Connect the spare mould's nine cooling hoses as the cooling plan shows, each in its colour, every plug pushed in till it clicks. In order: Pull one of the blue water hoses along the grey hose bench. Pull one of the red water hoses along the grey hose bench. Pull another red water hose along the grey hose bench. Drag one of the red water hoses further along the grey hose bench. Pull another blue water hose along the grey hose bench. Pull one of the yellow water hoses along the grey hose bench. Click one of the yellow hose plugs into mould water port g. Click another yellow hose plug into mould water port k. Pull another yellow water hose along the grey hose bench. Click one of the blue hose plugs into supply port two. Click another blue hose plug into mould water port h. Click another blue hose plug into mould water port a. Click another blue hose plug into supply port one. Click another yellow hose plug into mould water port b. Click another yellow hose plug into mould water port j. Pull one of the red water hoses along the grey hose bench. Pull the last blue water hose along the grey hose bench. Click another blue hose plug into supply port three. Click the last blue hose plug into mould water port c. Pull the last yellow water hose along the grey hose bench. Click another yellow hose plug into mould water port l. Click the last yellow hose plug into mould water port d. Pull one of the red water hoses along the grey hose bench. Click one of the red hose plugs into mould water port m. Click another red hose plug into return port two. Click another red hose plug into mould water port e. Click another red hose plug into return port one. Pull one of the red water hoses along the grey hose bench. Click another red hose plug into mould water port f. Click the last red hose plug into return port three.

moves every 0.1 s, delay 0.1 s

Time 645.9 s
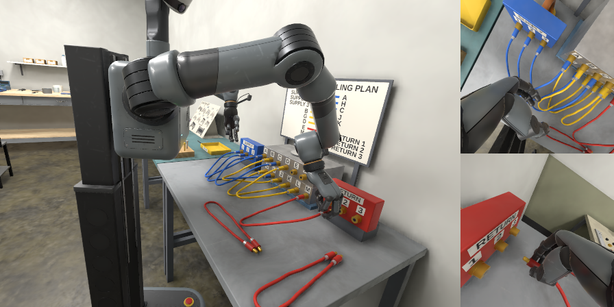C517 R582589412505599514547510412010t516534623i525561625m506560624r486543556e529484370 L509554510516550415509413451047t517485624i526421624m506421624r487460567e417482541

hold
L499500500
hold
R503501501500499501500
R510502504499499503500
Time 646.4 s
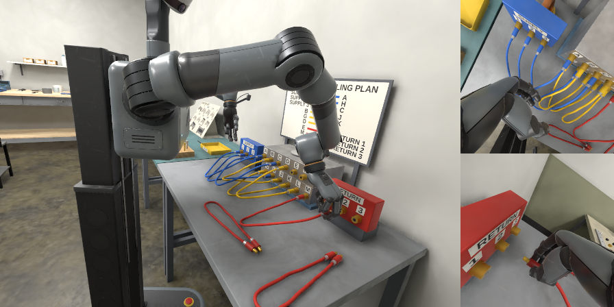C517 R583589412505599514547510413010t516534623i525561625m506560624r486543556e529485370 L508554510515550414508413451047t517485624i526421624m506421624r487460567e417482541

R515503506498499504500
R518503507498499505500
R515502506
R509501504
R506500502500500500500
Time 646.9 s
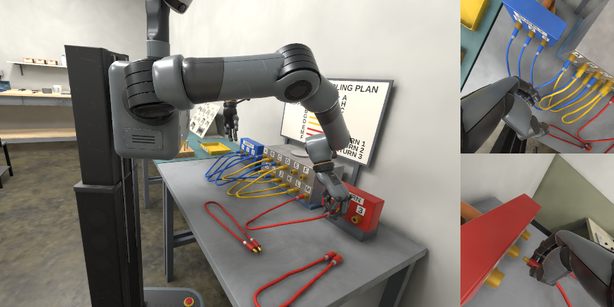C517 R590590415498599511548511413010t516534623i525561625m506560624r486543556e531491375 L508554510515550414509413451047t517485624i526421624m506421624r487460567e417482541

R505500501
R505500502
R505499502
R503499501
hold
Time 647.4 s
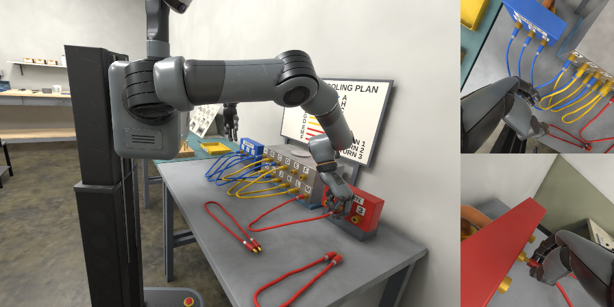C517 R593590416498599511548511413010t516534623i525560625m506560624r486543556e531493377 L508554510515550414508413451047t517485624i526421624m506421624r487460567e417482541

R500500500
hold
hold
R501500501t505532486m500483491
R503500501
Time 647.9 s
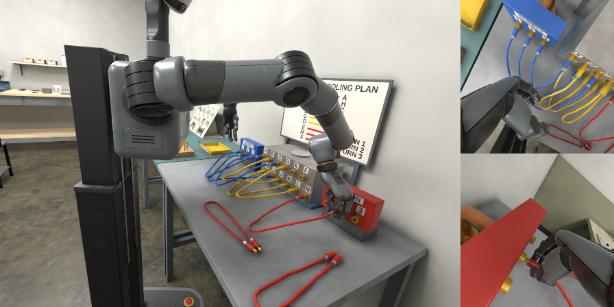C517 R593590417498599511548511413010t516534623i525560625m506560624r486543556e531493377 L508554510515550414508413451047t517485624i526421624m506421624r487460567e417482541

R504500502501500500500
R505500503502500501500
R507500505502500501500
R507500505502500501500
R506499505502500501500
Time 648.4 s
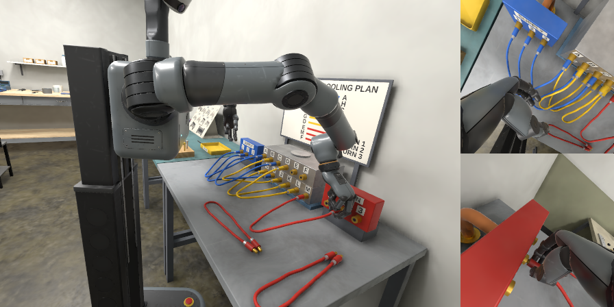C517 R594590417497599513547513413010t516534623i525560625m506560624r486543556e531495377 L508554510515550415508413451047t517485624i526421624m506421624r487460567e417482541

R507499506503500501500
R507500506
R506500506503500500500
R506500505503499500500
R506501503503499500500
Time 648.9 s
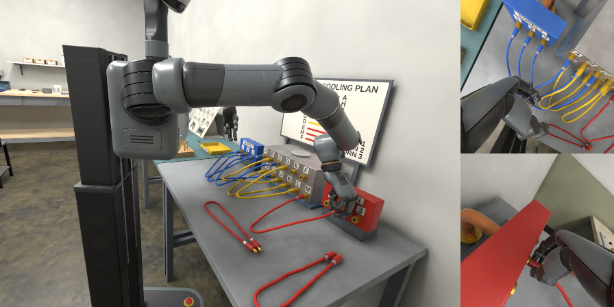C517 R595590418495598517546517413010t515534623i525560625m506561624r486543556e532496376 L508554509515550415508413451047t517485624i526421624m506421624r487460567e417482541

R506500503503500501500t507532486
R506500502503500501500
R507500502503499500500
R507500502503499500500
R507500503503500501500
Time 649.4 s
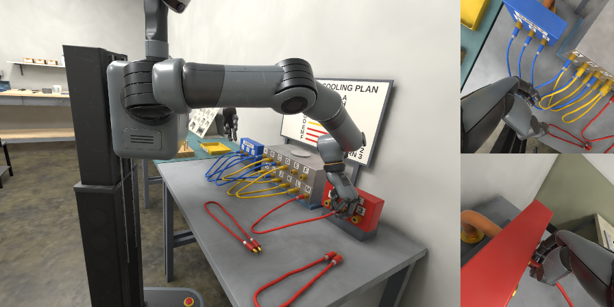C517 R596591418493598521547522414010t515533624i525560624m506560624r486543556e532497374 L508553510515550415508413451047t517485624i526421624m506421624r487460567e417482541

R506500504
R503499503502500500500
R501499501
R498500499
R496500498
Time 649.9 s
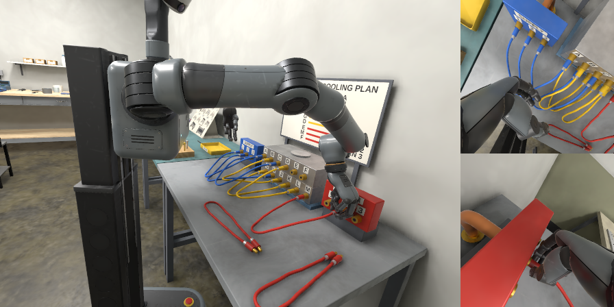C517 R595591418492597523546524415010t516533624i525560624m506560624r486543556e532496372 L508554510515550415508413451047t517485624i526421624m506421624r487460567e417482541

R496500498 L500500500
hold
hold
R498500499t504525490i499486495m500488494 L499499499
R500500500t501509498i500495499m500496498
Rt500499500i500501500m500501500
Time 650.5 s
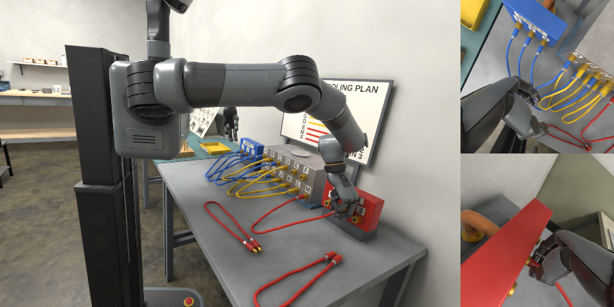C517 R595590418492597524546525415011t517533624i525560625m506560624r486543556e532496372 L509554510515550414509413451047t517485624i526421624m506421624r487460567e417482541

R499499500t500499500i500501500m500501500
R499495500499500500500t500499500i500502500m500502500
R497490499497500499500t500499500i500502500m500502500
R490485497495500499500t500494500i501505500m500506500r500499502
R483483495494500499500t500490499i501511499m500511500r500499505 L499500501
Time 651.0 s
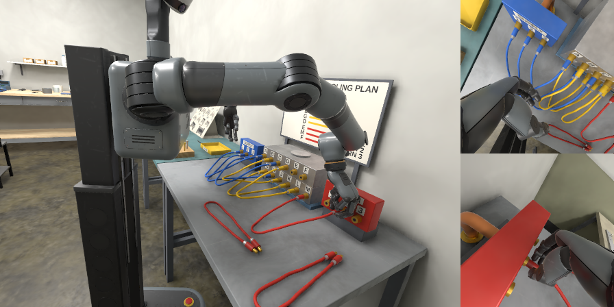C517 R594588417493598521546522414016t517530624i525563625m506563624r486543556e531492372 L509554510515550414508413451047t517485624i526421624m506421624r487460567e417482541

R478485492494500499500t500489499i501511500m500511500r500499505
R474489490494500499500r500499505 L499500500
R479493490495500500500t499496500r500499505
R486496494496500500500r500499504
R494498497r500499503
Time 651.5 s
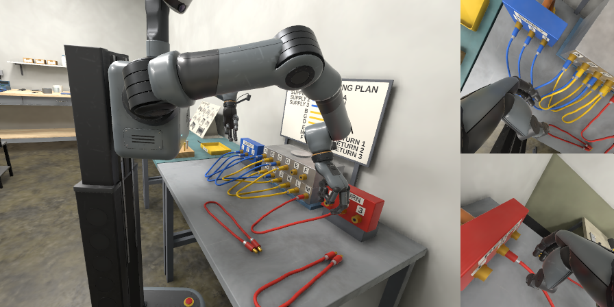C517 R583581411495599511547512412040t517518623i526575625m506575624r487541564e529483368 L508554510515550414508413451047t517485624i526421624m506421624r487460567e417482541

Rr500499502e499497503
Rt500501500
hold
Rt500498500i500503500m500503500 L500500499t500496500i500502500m500503500
R499496500t500496500i500504500m500504500 L503502495502501500500t500494500i500505500m500505500
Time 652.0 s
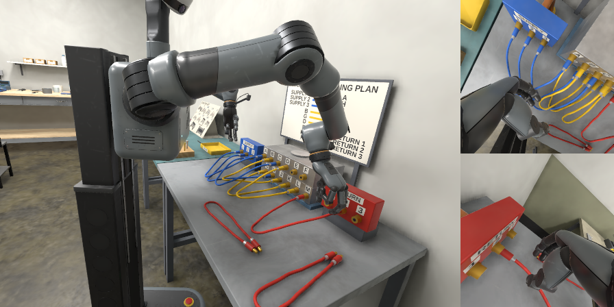C517 R582581411495599509547510412040t517519623i526575625m506575624r487540567e528482369 L508554510515550414508413451047t517485624i526421624m506421624r487460567e417482541

R498490499501500501500 L505505490504503501500t500494500
R495484495503500502500 L509509481506506501500t500495500i500505500m500505500
R490481490506500503500i500501500 L513513473509509500500t500496500i500504500m500505500
R484484485511500505500 L514513472510509500500t500496500i500504500m500505500
R480489481514501507500 L512512474509508500500t500496500i500504500m500505500
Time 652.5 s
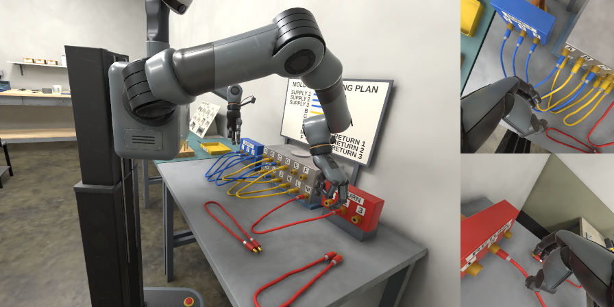C517 R579574409492598516547518413047t517515623i526579625m506579624r487540567e525476358 L513559501505559419504419441032t517477624i526428624m506429624r487460567e431482547

R479492480515501508500 L510510476507507500500t500496500i500504500m500505500
R481493482516501508500 L509509479507507499500t500496500i500504500m500505500
R483493484515500507500 L509510481507507499500t500496500i500504500m500505500
R485492487513500506500 L508509483506506499500t500496500i500504500m500505500
R489493491509500505500 L507507487505504499500t500495500i500504500m500505500
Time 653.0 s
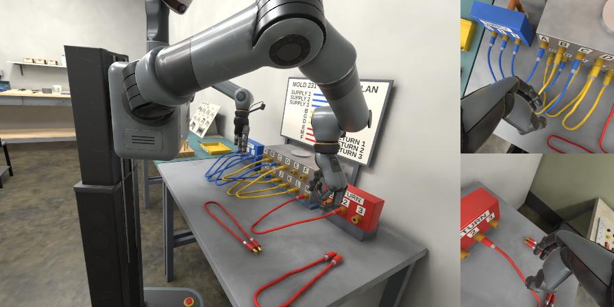C517 R568569399479588542541547422048t517515623i526579625m506579624r487540567e515477335 L519565490494570428495428431020t517472624i525434624m506436624r487460567e450485552

R493496493506500503500 L505505491503503500500t500495500i500504500m500505500
R496498497 L502502496t500495500i500504500m500505500
R499499500 L500500499501500499500t500495500i500504500m500505500
Lt500495500i500504500m500505500
L500500500500500500500t500495500i500505500m500505500
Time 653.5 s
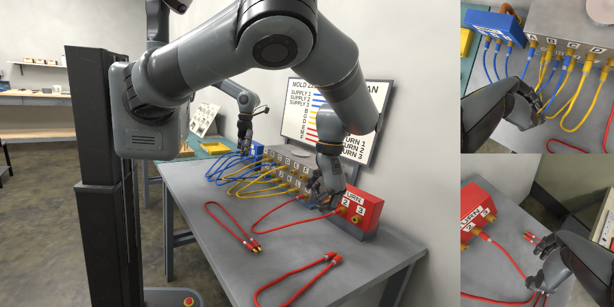C517 R566567397475584548539554426048t517515623i526579625m506579624r487540567e512478331 L521567487492573432491431428006t517464624i525440625m506444625r487460567e455486552

R500500499 Lt500495500i500505500m500504500
L500500500t500495500i500505500 B500500498
R500500500 Lt500498500 B500500488
Lt501491497i500504499m500505498r500500499 B500500470
R500500499 L500500499t502483493i499508497m500508496r500500497 B500500454
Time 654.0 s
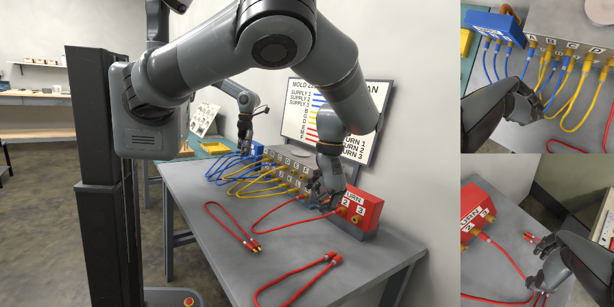C517 R565567394476584549538554425048t517515623i526579625m506579624r487540567e509478329 L522567485491573432490431428000t517459624i524446625m506449625r487460567e460486551

R500500497 Lt502480492i499510496m500509495 B500500447
Lt501487495i499507497m500505497r500500497 B500500453
Lt501494498i500504498m500501499r500500497 B500500468
Lt500499499i500501499m500499500r500500497 B500500488
R500499504 Lr500500497
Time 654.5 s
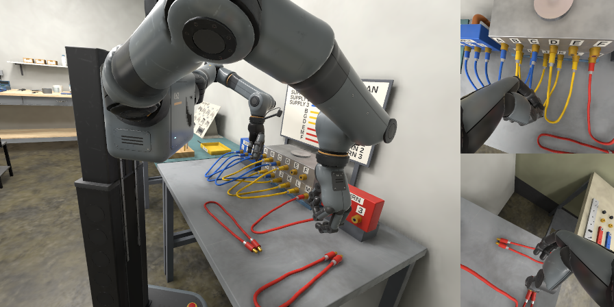C517 R558567372484584552525555420048t517515623i526579625m506579624r487540567e494478319 L530567469480573435479432430000t517456623i524446625m506450624r487460562e478486546

Lr500499498
Li500502500m500501500r500499499
Lr500499501
hold
hold
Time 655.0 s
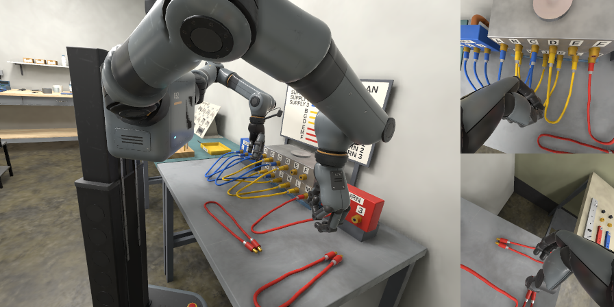C517 R559567374484584552526554420048t517515623i526579625m506579624r487540567e495478319 L530567470480573434479431430000t517457623i524446625m506450624r487459560e477486546

Li500502499
hold
hold
R498499499501500500500 L498502495502502499500
R497498498502500501500 L497505490504504499500
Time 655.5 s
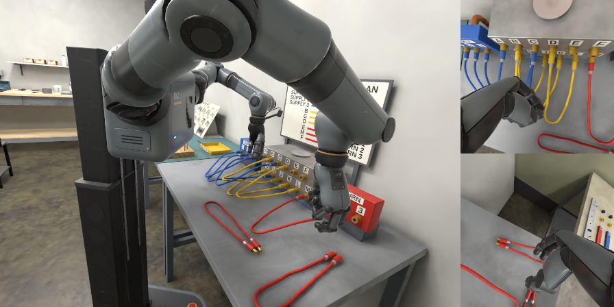C517 R558567374484584552526554420048t517515623i526579625m506579624r487540567e494478319 L530567470480573434479432430000t517458623i524446625m506450624r487459561e478486546

R494496496504500501500 L496508482506507499500
R492494494506500501500 L498512473508510498500
R490493493507500502500 L502514465510512498500
R490493493508500503500 L507513460511513499500
R489493493508500502500 L507511457511513499500
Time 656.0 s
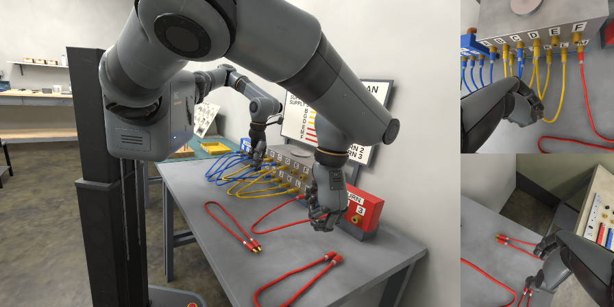C517 R554563372482578560524562426048t517515623i526579625m506579624r487540567e487479313 L530573457472582450465443426000t517458623i524446625m506450624r487459561e504492536

R489492493508500502500 L503509456510513497500i500502499e552508451
R489491493508501502500 L494506456509514495500e543504449
R488492494507501502500 L485504457508514493500e535504448
R489493494507500502500 L477505461507512491500e529502446
R490492494507499502500 L472506466507511490500e523502443
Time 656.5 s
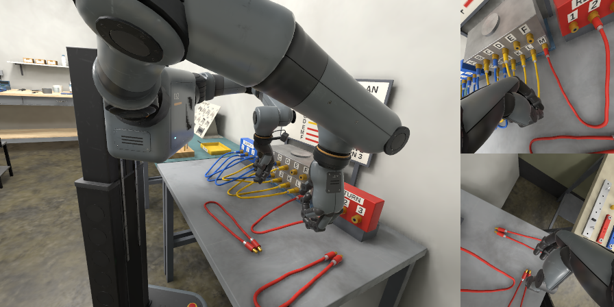C517 R548559368479568570520573435048t517515623i526579625m506579624r487540567e478481308 L529578434468591474442460429000t517457623i524446624m506450624r487459561e528495509

R490493495507500502500 L468510472506511489500
R490494494507501502500 L467513476506511488500
R490493494507500502500 L468517481506510487500
R490493495507500502500 L471522486505510487500
R491493495506500502500 L476527491505510488500
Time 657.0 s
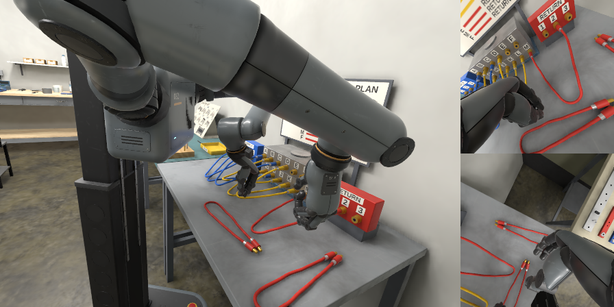C517 R543555365477557579517582445048t517515623i526579625m506579624r487540567e471483304 L513586420486599492422484439000t517457623i524446624m506450624r487459561e535500477

R492494495506500501500 L482528494505509490500
R494496497505500501500 L490523497503507493500
R496497499503500501500 L496515499502504495500
L499508500501502498500
hold
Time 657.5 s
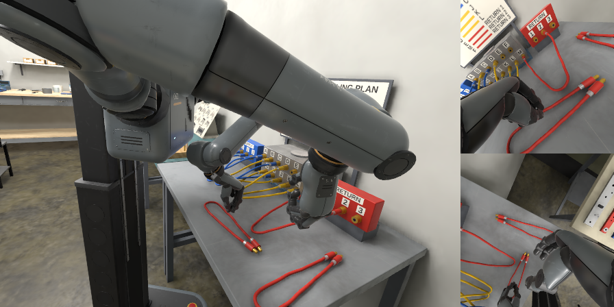C517 R540552363475550583515587452048t517515623i526579625m506579624r487540567e467483303 L507597417500600500414500449000t517457623i524446624m506450624r487459561e534506461

R500500500
hold
L499500500
L500507500
L500514500
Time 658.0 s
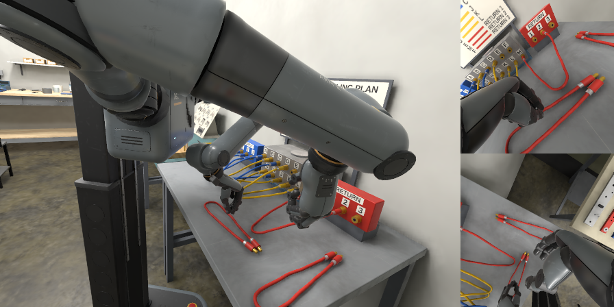C517 R540552363475550583514587452048t517515623i526579625m506579624r487540567e467483303 L507599417500600500414500450000t517457623i524446624m506450624r487459561e534507461

L500517500
L501518500
L501515500
L500511500
hold
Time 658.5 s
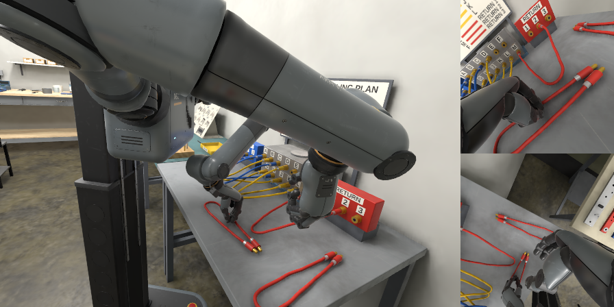C517 R540552363475550583514587452048t517515623i526579625m506579624r487540567e467483303 L507607417500600500413500450000t517457623i524446624m506450624r487459561e533512459

hold
L500500500
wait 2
L498500499t499503500i500497500m500495500r500501501
L497500498t499515501i501488501m500484501r500501504
L497500498t499522501i502480501m500480501r500501505
L497500498t500519500i502484500m500482500
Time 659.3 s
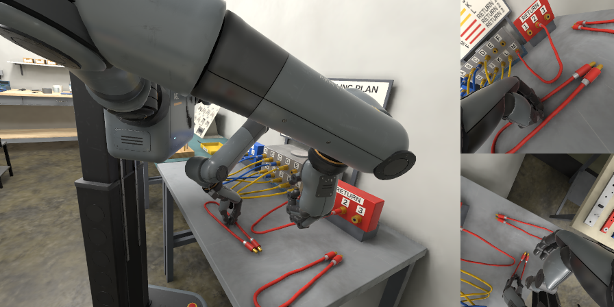C517 R540552363475550583514587452048t517515623i526579625m506579624r487540567e467483303 L506608417500600500414500450008t516465623i525439625m506440625r487460563e533513458

L497500498t501514500i501488500r500500502
L497500498t501506500i501493499r500500501
L496500498t500502500i500497500
L496500498i500501500
L497500498t500499500
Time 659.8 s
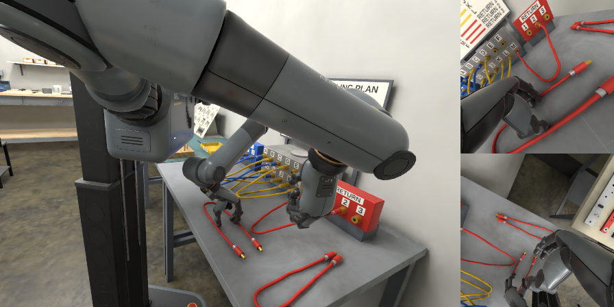C517 R540552363475550583514587452048t517515623i526579625m506579624r487540567e467483303 L504608415500600500414500450039t517481623i526424624m506426624r487460567e532514456

L497500498
L498500498
hold
hold
Lt500501500
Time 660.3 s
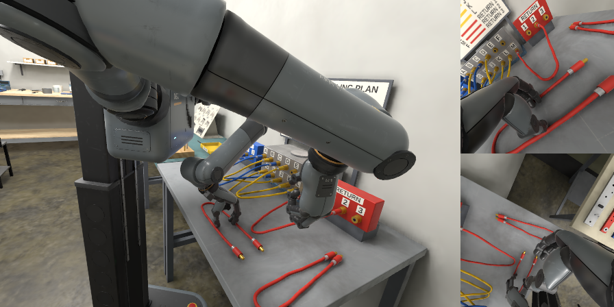C517 R540552363475550583514587452048t517515623i526579625m506579624r487540567e467483303 L503608415500600500413500450037t517480623i526426625m506426624r487460567e532514456

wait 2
L500493500t501507500i500495500m500495500
L501486499t501508500
L509482492500500499500t500505500
L518482482501501499500m500498500
L526486474501502499500
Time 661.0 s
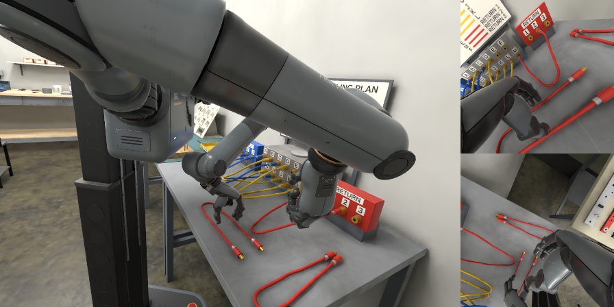C517 R540552363475550583515587452048t517515623i526579625m506579624r487540567e467483303 L508600411501600501413501450048t517486623i526421625m506421624r487460567e532509456

L531491469501502498500t500499500e499494496
L532493468501502498500
L529494471500502498500
L522496479500502498500
L514497487
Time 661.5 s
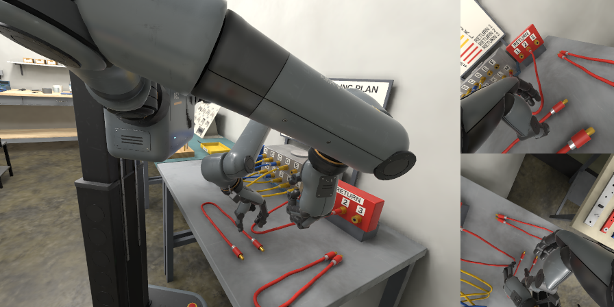C517 R540552363475550583514587452048t517515623i526579625m506579624r487540567e467483303 L524597396504600503412505454048t517485623i526421625m506421624r487460567e531506452

L507498494
L502499498
hold
hold
L501508499500497500500t500497500i500503500m500503500
L503516497500495500500t500495500i500505500m500508500
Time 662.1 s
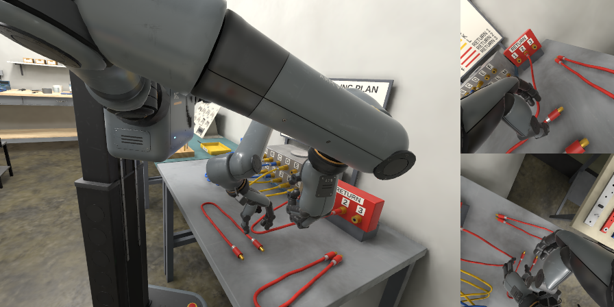C517 R540552363475550583514587452048t517515623i526579625m506579624r487540567e467483303 L526597394504600502412505453048t517485623i526421625m506421624r487460567e531507451

L503520497500495500500m500505500
L502521498t500496500i500505500m500505500
L501519499500499500500t500496500i500505500m500504500
L500514500i500505500
L500507501t500496500
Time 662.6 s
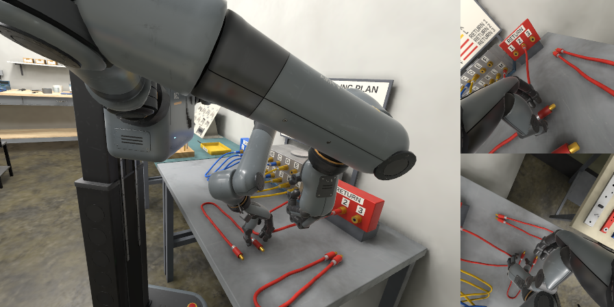C517 R540552363475550583514587452048t517515623i526579625m506579624r487540567e467483303 L527607393504600503415505448033t517479623i526429625m506429625r487460567e529514448

L500504501t500498500
Lt501490498i500504499m500505498r500500498
Lt501483496i499508498m500509497r500500497
Lt501481495i499509498m500509497r500500497
L501502501500499499500t502477493i499512497m500511497r500500497
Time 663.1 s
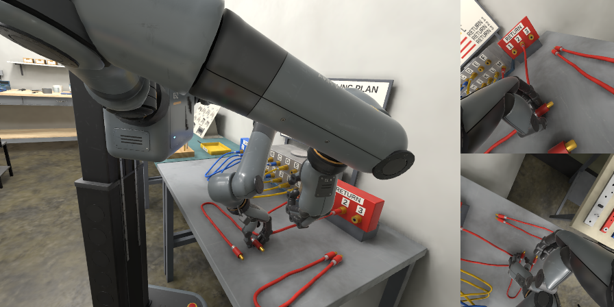C517 R539552363475550583515587452048t517515623i526579625m506579624r487540567e467483303 L527608393504600502415504448014t518467621i525436623m506437622r487460564e529514448

Lt503477491i499514496m500512496r500500497
Lt503477491i499514496m500512496r500500497
Lt503476490i499515495m500512495r500500497
Lt503475489i499516495m500513495r500500497
Lt504474489i499517495m500514495
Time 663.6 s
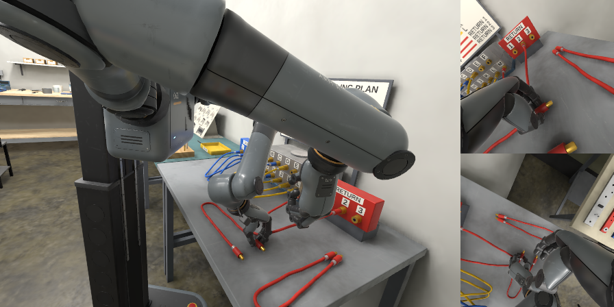C517 R540552363475550583515587452048t517515623i526579625m506579624r487540567e467483303 L527608393504600502415505447009t517464621i525438624m506440622r487460560e529514448

Lt504473488i499517494r500499498
L500501501
L500497501498501499500t504471487i499518493m500515493r500499499
L499490501496500498500
L499480502493500496500m500515493r500499499
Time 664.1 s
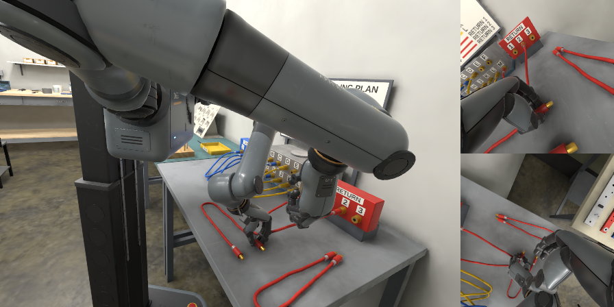C517 R540552363475550583514587452048t517515623i526579625m506579624r487540567e467483303 L527607393506600500415505448009t517465622i525438624m506441623r487459557e529512449

L499473502491500495500
L499476502492500496500
L499484501495500497500
L500493500498500498500
hold
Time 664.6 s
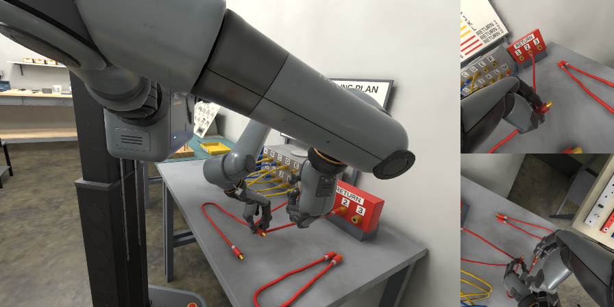C517 R540552363475550583515587452048t517515623i526579625m506579624r487540567e467483303 L527596394513598488415505447009t517465622i525439624m506441624r487458557e531505453

L500500500500500500500
hold
hold
R499501501499501500500 L500499501499500500500
R497503502497503500500 L500497501
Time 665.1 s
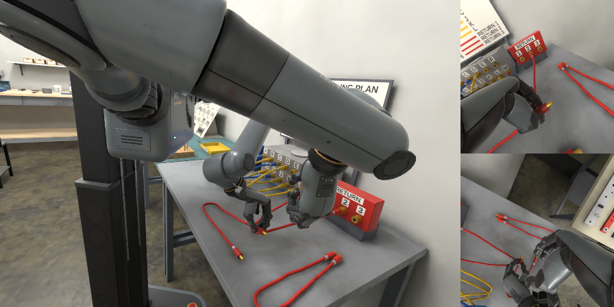C517 R540552363476550583514587452048t517515623i526579625m506579624r487540567e467483303 L527596394514598488415505447009t517465622i525439624m506441624r487458557e532505454

R494507505495507499500 L500493501498500499500
R491510507492511498500 L501489503496500498500
R488513508489512499500 L502488505495499498500
R487514509488513500500 L502488506495499498500
R487515509489514500500 L504488508495498499500
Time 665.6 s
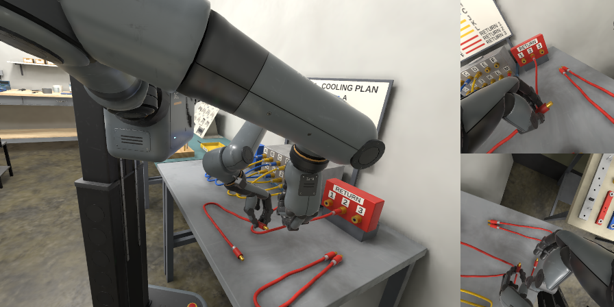C517 R535558365491562578507578438048t517515623i526579625m506579624r487540567e463482302 L528591395516597481416504446009t517465622i525439624m506441624r487458557e533501458

R487516508489514500500 L506489510494497501500e506495521
R486516508489514501500 L507491512494497502500
R485515509489514502500 L508493515494496502500
R485516509488514502500e518493506 L509493517494495503500
R485517508489514503500 L510494518494495505500
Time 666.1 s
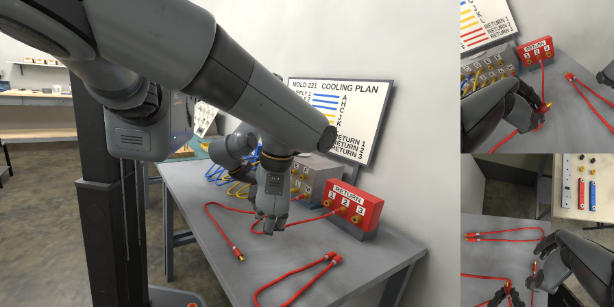C517 R528567369510577563488564424048t517515623i526579625m506579624r487540567e467480304 L531586401517594471420496441009t517465622i525439624m506441624r487458557e535498471

R486516508489514504500 L511496519494494506500
R486516509489514505500 L512497519495493506500
R487516510489514505500 L512497519496493508500
R487516510490514505500 L512497519497493511500
R488515510490514506500 L512498518498492513500
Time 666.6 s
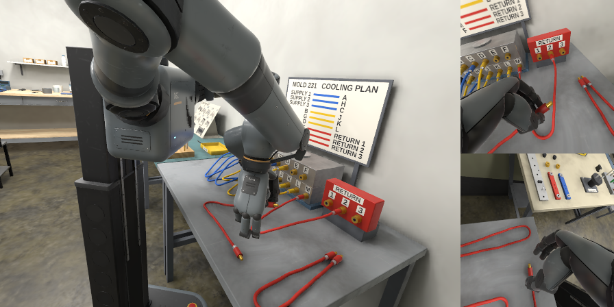C517 R521577373519589542463546419048t517515623i526579625m506579624r487540567e484479311 L537584412509593463429480432009t517465622i525439624m506441624r487458557e534496490

R490514511490514507500 L512499517499492515500
R492514511491513507500 L512498515500492515500
R493514512491513507500e533507524 L511498514499491515500
R494513512491513508500e531509525 L510498512498491514500
R495512512491513509500e528513525 L509499512498491513500
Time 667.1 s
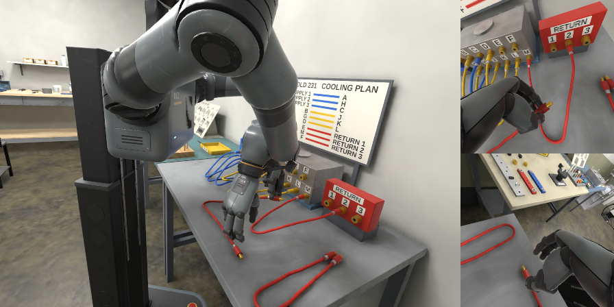C517 R515585378515597519438525426048t517515623i526579625m506579624r487540567e503483325 L542583420490591460450460423009t517465622i525439624m506441624r487458557e531498503

R496512512492513509500 L508498510496491511500
R497512511493513509500 L507498509495491508500
R498511510493513508500 L506497509495491506500
R498511509494512508500 L505496508495492505500
R498509507496509507500 L504496506495495503500
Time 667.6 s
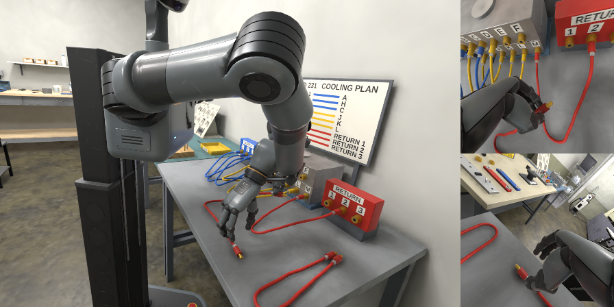C517 R513592384502600501419502442048t517515623i526579625m506579624r487540567e513492336 L546581426483585449471447421009t517465622i525439624m506441624r487458557e527500512

R499506503497506505500 L503498505497497502500
R499503501 L501499503
R499501500500501500500
hold
L500500500500499500500
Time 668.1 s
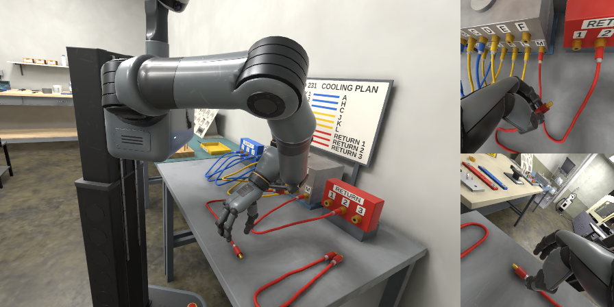C517 R512594385496600498414495449048t517515623i526579625m506579624r487540567e514495338 L547581427483582446475443422009t517465622i525439624m506441624r487458557e526500514

L500500500
hold
hold
hold
R501503500500503500500t500503500i500498500m500498500
R501507500500506500500t500508500i499492500m500493500
